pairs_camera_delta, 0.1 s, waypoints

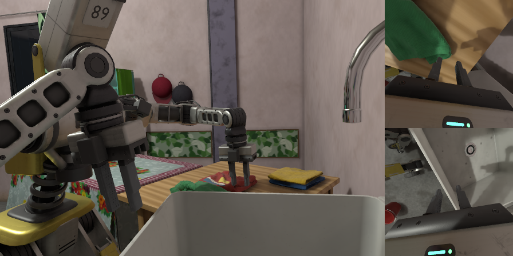R -107 115 484, 22 97 15, 89 -13 -44, 34. L 155 173 1005, 11 99 13, 87 -4 -49, 33. Base. Camera 400, -5 -99 -12

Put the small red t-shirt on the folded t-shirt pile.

R: position x=-1 y=+0 z=-1 | L: position x=+1 y=-12 z=-1 rotation rx=-2.0 ry=-1.9 rz=+0.6 grip=+2
